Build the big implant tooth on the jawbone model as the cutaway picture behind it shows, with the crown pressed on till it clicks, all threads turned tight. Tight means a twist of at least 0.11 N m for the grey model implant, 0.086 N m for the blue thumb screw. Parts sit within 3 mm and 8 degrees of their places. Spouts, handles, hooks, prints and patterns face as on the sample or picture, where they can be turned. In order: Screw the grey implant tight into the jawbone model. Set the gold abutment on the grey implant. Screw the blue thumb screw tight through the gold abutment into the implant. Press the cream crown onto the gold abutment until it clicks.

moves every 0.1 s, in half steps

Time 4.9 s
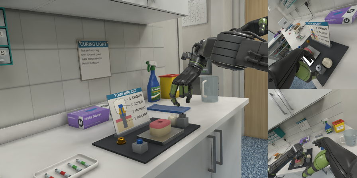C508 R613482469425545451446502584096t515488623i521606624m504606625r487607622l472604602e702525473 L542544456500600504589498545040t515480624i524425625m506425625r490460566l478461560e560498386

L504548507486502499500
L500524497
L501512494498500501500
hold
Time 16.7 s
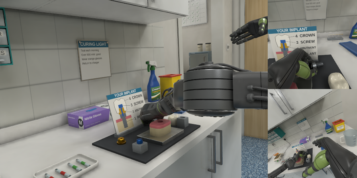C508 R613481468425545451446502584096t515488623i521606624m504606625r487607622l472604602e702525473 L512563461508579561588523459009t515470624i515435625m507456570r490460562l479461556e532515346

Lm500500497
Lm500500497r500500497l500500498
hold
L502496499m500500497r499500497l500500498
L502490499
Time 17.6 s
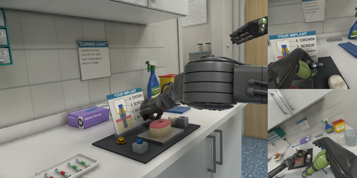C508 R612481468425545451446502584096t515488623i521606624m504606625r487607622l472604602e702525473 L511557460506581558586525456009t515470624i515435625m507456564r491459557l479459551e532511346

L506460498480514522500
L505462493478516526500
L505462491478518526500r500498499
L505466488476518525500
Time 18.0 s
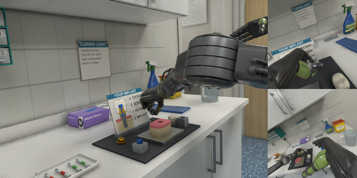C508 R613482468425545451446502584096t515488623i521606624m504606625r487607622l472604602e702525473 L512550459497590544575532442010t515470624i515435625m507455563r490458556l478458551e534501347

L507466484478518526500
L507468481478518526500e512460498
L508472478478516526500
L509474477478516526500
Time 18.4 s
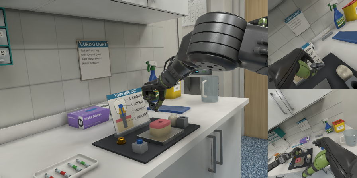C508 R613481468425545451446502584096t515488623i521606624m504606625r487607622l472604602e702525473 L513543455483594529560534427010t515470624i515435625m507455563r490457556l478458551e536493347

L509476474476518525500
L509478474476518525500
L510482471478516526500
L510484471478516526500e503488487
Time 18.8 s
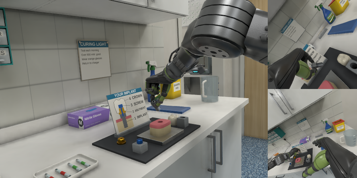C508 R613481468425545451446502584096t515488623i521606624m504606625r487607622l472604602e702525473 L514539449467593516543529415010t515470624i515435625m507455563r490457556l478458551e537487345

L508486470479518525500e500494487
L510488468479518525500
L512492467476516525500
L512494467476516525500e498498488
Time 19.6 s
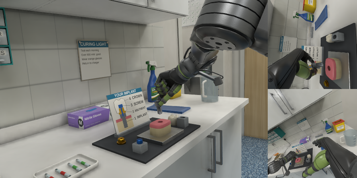C508 R612481468425545451446502584096t515488623i521606624m504606625r487607622l472604602e702525473 L517537434435576499511507401010t515470624i515435625m507455563r490457556l478458551e537484338

L507520484484512518500e493518501
L504516492491506511500e494516505
L502506496
L502500499
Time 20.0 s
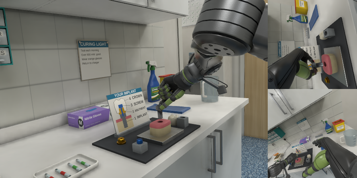C508 R612481468425545451446502584096t515488623i521606624m504606625r487607622l472604602e702525473 L518541432429570497505500400010t515470624i515435625m507455563r490457556l478458551e536487338

hold
hold
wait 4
L502500496
L501504494503500500500
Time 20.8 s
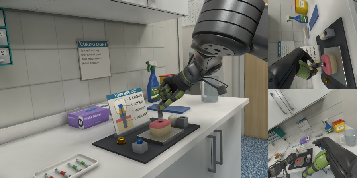C508 R613481468425545451446502584096t515488623i521606624m504606625r487607622l472604602e702525473 L518541432429570497505500400010t515470624i515435625m507455563r490457556l478458551e536487338

L501510494
L502514496501500502500
L502512496501500502500
L502508496
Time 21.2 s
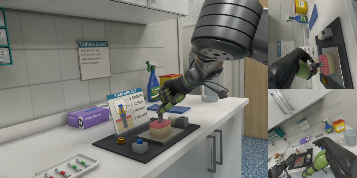C508 R613481468425545451446502584096t515488623i521606624m504606625r487607622l472604602e702525473 L518544432428570498505502400010t515470624i515435625m507455563r490457556l478458551e535489338

hold
hold
hold
L502502499
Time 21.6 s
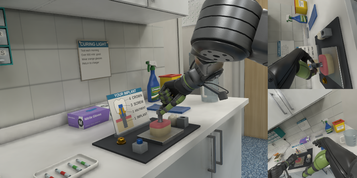C508 R613481468425545451446502584096t515488623i521606624m504606625r487607622l472604602e702525473 L518545432428570498505502400010t515470624i515435625m507455563r490457556l478458551e535489338

L502508499
L502518499
L502522499
L502518499
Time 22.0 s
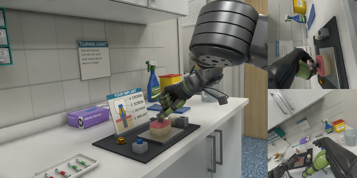C508 R613482468425545451446502584096t515488623i521606624m504606625r487607622l472604602e702525473 L518549432428570498505502400010t515470624i515435625m507455563r490457556l478458551e535491339

L500508497
hold
L503500497
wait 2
Lt501494499i501507499
Lt501500500i501500500
Lt500502500i500498500
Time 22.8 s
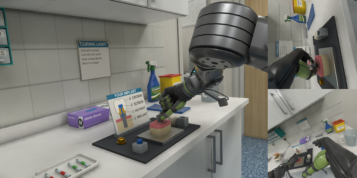C508 R613481468425545451446502584096t515488623i521606624m504606625r487607622l472604602e702525473 L518550432428570498505502400011t514471624i515434626m507455563r490457556l478458551e534492339

Lt500504500i500496500
L500492497t501511500i500490500m500501503r500501502l500501501
L499482498t501511500i500490500m500501506r500504503l501502505
L500470500i500494500m500502507r500501505l500501504
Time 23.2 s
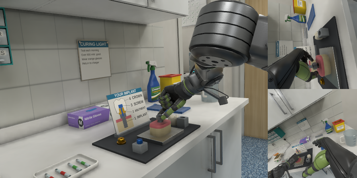C508 R613482468425545451446502584096t515488623i521606624m504606625r487607622l472604602e702525473 L518548432428570498505502400026t515481624i515424626m507456567r490460558l478460553e535491338

L502462499t500503500m500501507r500501504l501502504
L500466497r500499505l500501504e506480495
L500474497m500499503l501501504
L500484500r500499503l500499503
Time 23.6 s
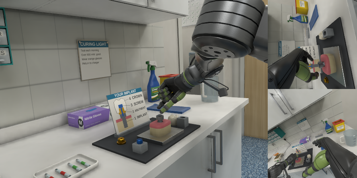C508 R613481468425545451446502584096t515488623i521606624m504606625r487607622l472604602e702525473 L518542432428570498505502400027t515483625i515424626m507457573r490459563l478461558e536488337

L500492500r500500502l501500502
Ll500500501
L500496497m500500501r500501501
Lr500501501
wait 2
Lt500503501i500495501m499500504
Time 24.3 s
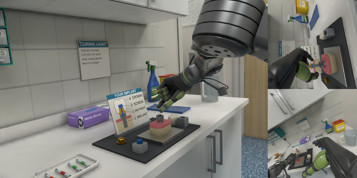C508 R613481468425545451446502584096t515488623i521606624m504606625r487607622l472604602e702525473 L518541432428570498505502400028t515483625i515424626m507456574r490460566l478461560e536487337

Lt500512501i503486501m498496522
Lt500522500i505478500m498477542
Lt500525498i504480498m501445544
Li502486498m501445528
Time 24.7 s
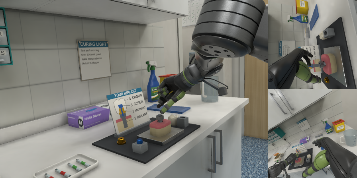C508 R613481468425545451446502584096t515488623i521606624m504606625r487607622l472604602e702525473 L518541432428570498505502400070t515503625i520402626m505434617r490460566l478461560e536487337

Lt500509498i504492498m501464507
Lm501484500
hold
Lt500495501i501507501m500507500
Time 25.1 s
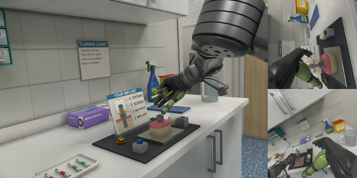C508 R613481468425545451446502584096t515488623i521606624m504606625r487607622l472604602e702525473 L518541432428570498505502400096t515512623i523395624m506396625r490460566l478461560e536487337

L502498499503494497500t500489501i500515501m500511500
L500496500506486492500t500485501i500514501m500511500
L497496500510480487500t500487500i500511500m500512500
L497496500511474485500t500488500i500511500m500512500
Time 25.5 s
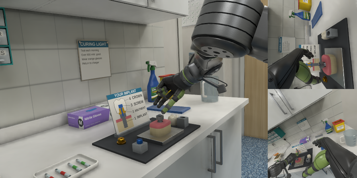C508 R613481468425545451446502584096t515488623i521606624m504606625r487607622l472604602e702525473 L517541432433574494515506401073t515497624i523410626m506408626r490460566l478461560e536488338

L499496498512470483500t500487500i500511500m500512500
L499496498513470481500t500487500i500511500m500512500
L497496500514472483500t500489500i500510500m500511500
L496498498513470484500t500498500i500505500m500506500e504498515
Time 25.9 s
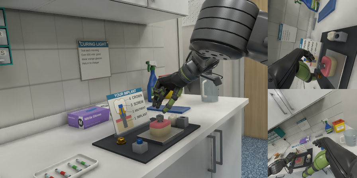C508 R613481468425545451446502584096t515488623i521606624m504606625r487607622l472604602e702525473 L517541432445583489537512408043t515482624i523424626m506424626r490460566l478461560e536489341

L496498498512470483500t500498500i500503500m500503500
L497496500512472483500t500501500i500501500
L496496498513470484500t500495499i500504499m500503499r500500499l501500499
L496498498513470484500t500497500i500501500m500501500r499500500l501500500
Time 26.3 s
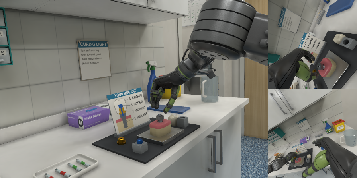C508 R613481468425545451446502584096t515488623i521606624m504606625r487607622l472604602e702525473 L517541432460591486559514420038t515481624i523428625m506428625r490460566l479461560e537489344

L496496498513472481500t500496500i500502500m500502500r500500499
L496496498513470481500t500500501i500499500m500499500r500500501
L497498497513470484500e503500510
L497498497513472484500t500501500
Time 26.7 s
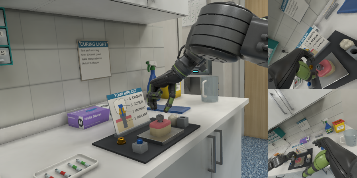C508 R613481468425545451446502584096t515488623i521606624m504606625r487607622l472604602e702525473 L516541432476596488577512437035t515479625i523429625m506428625r490460566l479461560e537490346

L496498495513470484500
L496500495512470483500
L497498497512472483500
L497498497513472484500
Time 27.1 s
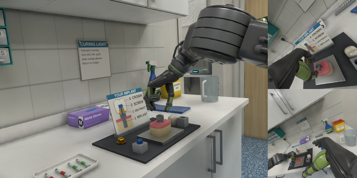C508 R613481468425545451446502584096t515488623i521606624m504606625r487607622l472604602e702525473 L516541432491599494590506457036t515479624i523428625m506428625r490460566l479461560e537491347

L497500497511474485500
L497502497510480487500
L500502497505488493500
L500504497502496499500
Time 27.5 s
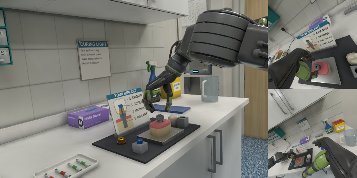C508 R613481468425545451446502584096t515488623i521606624m504606625r487607622l472604602e702525473 L516542432500600500596500470036t515479624i523428625m506428625r490460566l479461560e536492347

hold
hold
hold
hold
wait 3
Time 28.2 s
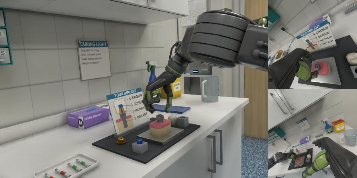C508 R613481468425545451446502584096t515488623i521606624m504606625r487607622l472604602e702525473 L516543432500600500596500471036t515479624i523428625m506428625r490460566l479461560e536492347

L502506496e501496502
L503514495
L505522496
L503526497
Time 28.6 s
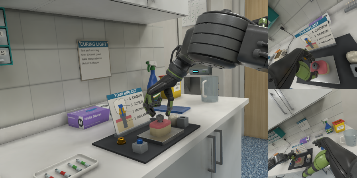C508 R613481468425545451446502584096t515488623i521606624m504606625r487607622l472604602e702525473 L516547431500600500596500471036t515479624i523428625m506428625r490460566l479461560e536493347

L500518497
L500508497
hold
hold
hold
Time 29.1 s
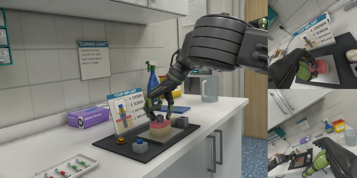C508 R613481468425545451446502584096t515488623i521606624m504606625r487607622l472604602e702525473 L516549431500600500596500471036t515479624i523428625m506428625r490460566l479461560e535494347

L502498499500476500500t500496500i500501500m500501500r500500499
L500498500500450500500t501492499i500503500m500503500r500500498l500499498
L501498502500422500500t500497500i500501500m500501500r500500499l500499500e530496574
L501498502498406501500t500494499i500503500m500503500r500500499l500500499
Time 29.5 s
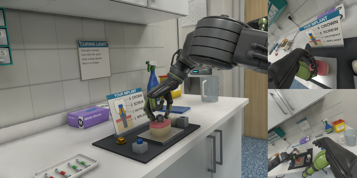C508 R612481468425545451446502584096t515488623i521606624m504606625r487607622l472604602e702525473 L516549431501600501600499506029t516473624i523430625m506430625r490460565l479461559e539493356

L503498500498416501500t499497500i500504500m500505500r500500501l500500501
L504498499500438500500
L502498496500466500500t500498500i500504500m500505500l500500501
Lt500498500i500504500m500504500
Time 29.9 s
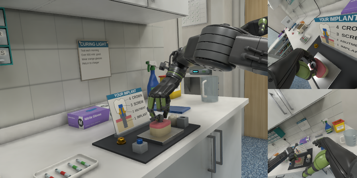C508 R613482469425545451446502584096t515488623i521606624m504606625r487607622l472604602e702525473 L517549432500600501586500552022t515471624i524434625m506434625r490460566l479461560e545496368

Li500501500m500501500
Lt501493498i500502499m500502498r500500498l500500498
L500498497500508500500t501489497i499503499m500504498r500500497l501500497
L500498497500544500500t501490497i499504499e483486464
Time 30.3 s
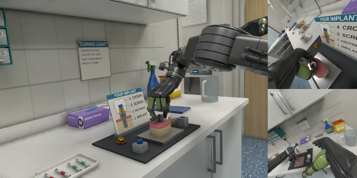C508 R613481468425545451446502584096t515488623i521606624m504606625r487607622l472604602e702525473 L517549432500600500587500550020t515470624i524434625m506435625r490460564l478461558e544496368

L499498496500584500500i499505499m500505499r500500497l501499497
L498498494502604499500t500493498m500504499r500500497
L496498495502610499500t500494499i500504499l500500498e461502403
L497498497502610499500m500503499r500500497l500500498
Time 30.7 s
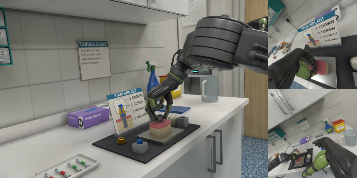C508 R613481468425545451446502584096t515488623i521606624m504606625r487607622l472604602e702525473 L516549431500600500598500480020t516470624i524435625m506436625r490460561l479460555e536494350

L500498497502608499500t500491498l500500498
L500498497502600499500t500490497i499505499r500499497l500499498e479526431
L499498498502592499500l500499498
L499498498503586500500m500504498l500499498
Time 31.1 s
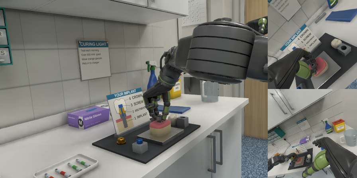C508 R612481468425545451446502584096t515488623i521606624m504606625r487607622l472604602e702525473 L516549431500600499556499417019t516469624i524434625m506436625r490459558l478459552e532499335

L499498498503584500500r500499499
L500498500500582500500t499491498m500504499l500499499
L500496500500584500500e496550524
L500496500500588500500r499499499e500566547
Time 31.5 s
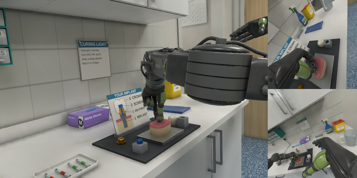C508 R612481468425545451446502584096t515488623i521606624m504606625r487607622l472604602e702525473 L515549431500600500497500400019t515469624i524434625m506436625r490458557l478458551e530508335

L502498499502572499500t500495499i500503499m500502499r500499500e504554551
L502498499502538499500t501500500i500501500m500500499r500501500
L503498497501494502500t500502500i500498500m500498500r500501501
L503498497500448503500t500504500i500496500m500496500
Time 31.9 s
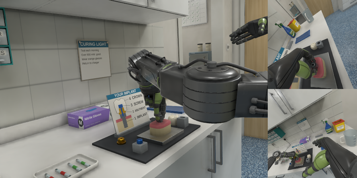C508 R612482468425545451446502584096t515488623i521606624m504606625r487607622l472604602e702525473 L515549432501600500469501405021t515470624i524434626m506435625r490459557l478458551e530515340

L503498497498422501500t500504500i500495500m500495500
L503496497500414500500i500497500
L503496497500412500500t500503500r500500502l500501501
L503498500500408500500l501503503
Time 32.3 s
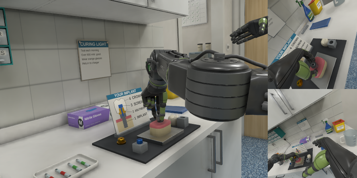C508 R613481468425545451446502584096t515488623i521606624m504606625r487607622l472604602e702525473 L516549431500600500530500405029t515474624i524429626m507431625r490459557l478458551e530511333

L503498500500404500500t500502500r500500504l500501503
L503498500500400500500m500499501r500501504l501501505
L503496500498394501500t500501500
L503498500498390501500r500500502l500500503
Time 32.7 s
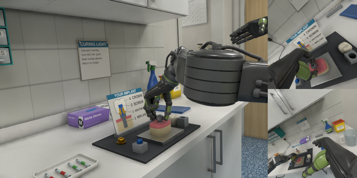C508 R612481468425545451446502584096t515488623i521606624m504606625r487607622l472604602e702525473 L516549431501600500587499451031t515476624i524429626m507430626r490460562l479460556e531507342

L503498500498388501500r500500502l500500502e531486599
L504498499497390500500t500496500i500506500m500506500r500500504l500501503
L504498499497392500500r500500503e549480600
L504500499497408500500t500496500i500506499m500506499e552470584
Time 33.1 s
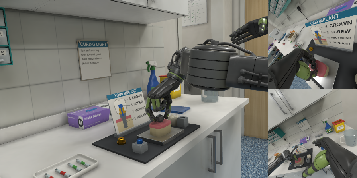C508 R613482468425545451446502584096t515488623i521606624m504606625r487607622l472604602e702525473 L516549432501600500595499532025t515473624i524434626m507434626r490460566l478461560e539504363

L503494497500450500500t500496500i500504499m500504499
Li500503500
L502500496500500500500t500499500i500501500m500502500
Lt500495498i499503499m500503498r500500498l500500498
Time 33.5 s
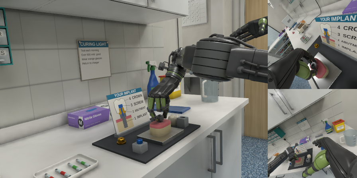C508 R613481468425545451446502584096t515488623i521606624m504606625r487607622l472604602e702525473 L516549432500600501586500552021t515472625i524436626m507436625r490460566l478461560e543502368

L500500497500516500500t501490497i499505498m499505498r500500497l501500497
L500500497500558500500
L500498497502594499500t500490498i499505499m500505499r500500497l501499497e460492421
L499498496502606499500t500494499i499504499m500503499r500500497
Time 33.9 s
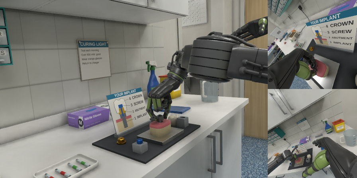C508 R613482468425545451446502584096t515488623i521606624m504606625r487607622l472604602e702525473 L516549432500600500599500515019t516470624i524436625m506437625r490460563l479461557e538501358

L499498496502608499500l501500498e466504406
L500498497502610499500t500493498r500500497l500500498
L500498497502608499500t499492498i500506499m500503499l500500498
L500498497502600499500t499491498m500504499r500499497l500500498
